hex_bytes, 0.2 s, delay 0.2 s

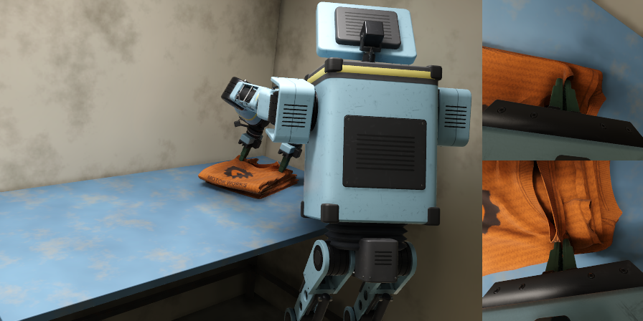R 219 564 1940, -24 96 13, 53 2 84, 4. L 54 561 2053, -29 94 18, 54 1 84, 3. Base. Camera 1437, 2 27 96, 100 -8 0

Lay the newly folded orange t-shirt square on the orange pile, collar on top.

82082D79A800800800FFF82884D799800800800F58800800800
